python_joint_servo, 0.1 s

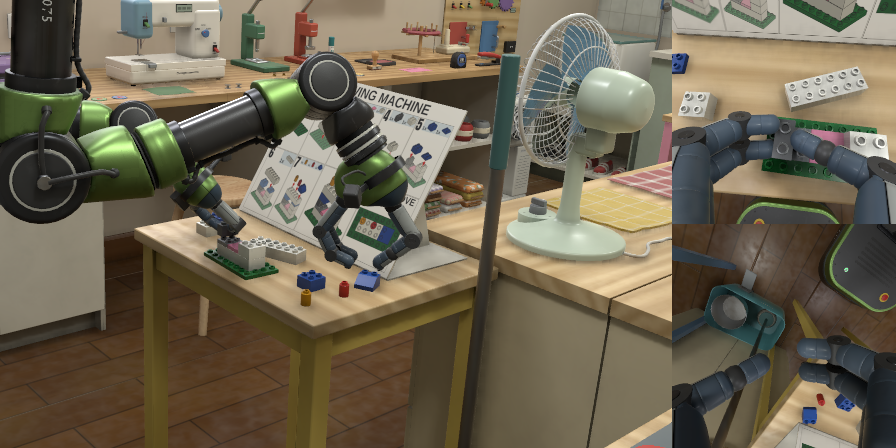R joints 16 -12 123 156 79 36, 400 -358 907, -1 1 -100, -59 81 1, 22, tips 0 -20 130, 12 19 130, -12 19 130. L joints -29 -17 105 22 -42 93, 466 41 830, 66 9 -75, 3 -100 -9, 9, tips 0 14 129, 12 -12 131, -12 -13 130. Torso joints 678. Base. Camera -342 -1149 1323, 62 72 -32, 77 -64 6
right.servo_j([0.283, -0.215, 2.148, 2.731, 1.373, 0.625])
right.gripper.move(0.022)
right.move_thumb(0.000, -0.020, 0.130)
right.move_index(0.012, 0.019, 0.130)
right.move_middle(-0.012, 0.019, 0.130)
left.servo_j([-0.500, -0.293, 1.839, 0.387, -0.726, 1.622])
left.gripper.move(0.009)
left.move_thumb(0.000, 0.014, 0.129)
left.move_index(0.012, -0.012, 0.131)
left.move_middle(-0.012, -0.013, 0.130)
torso.move(0.678)
base.move(0.000, 0.000, 0.000)

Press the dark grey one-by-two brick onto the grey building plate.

right.move_index(0.012, 0.019, 0.131)
right.move_middle(-0.012, 0.019, 0.131)
left.servo_j([-0.504, -0.293, 1.829, 0.385, -0.710, 1.626])
left.gripper.move(0.000)
left.move_thumb(0.000, 0.001, 0.122)
left.move_index(0.012, 0.003, 0.120)
left.move_middle(-0.012, 0.000, 0.122)
